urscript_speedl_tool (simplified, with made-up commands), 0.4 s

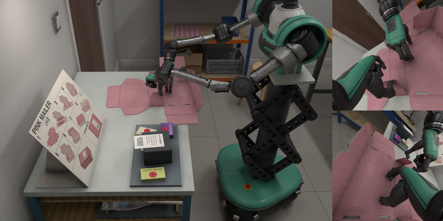R 21 884 1446, 0 100 0, -18 0 -98, 62, tips 15 9 124, 24 88 125, 6 84 125, -10 40 65, -21 39 58. L -48 840 1331, -10 99 7, 40 10 -91, 26, tips 18 -19 106, 16 -77 107, 6 -44 74, -10 -40 66, -21 -39 59. Base. Camera 901, 0 58 81, 100 0 0

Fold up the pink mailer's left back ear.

right: speedl(in_tool([0.000, 0.000, 0.000, 0.00, 0.00, 0.00]), a=5)
right: rq_move(141)
right: set_thumb([-0.001, -0.019, 0.001])
right: set_index([0.000, 0.000, 0.000])
right: set_middle([-0.001, 0.007, -0.001])
right: set_ring([0.000, 0.000, -0.007])
right: set_little([0.000, 0.003, -0.004])
left: speedl(in_tool([0.027, -0.058, 0.070, 0.23, 0.01, 0.00]), a=5)
left: rq_move(178)
left: set_thumb([-0.001, 0.004, 0.001])
left: set_index([0.000, 0.000, 0.000])
left: set_middle([0.000, 0.000, 0.000])
left: set_ring([0.000, 0.000, 0.000])
left: set_little([0.000, 0.000, 0.000])
set_base([0.000, 0.000, 0.002])
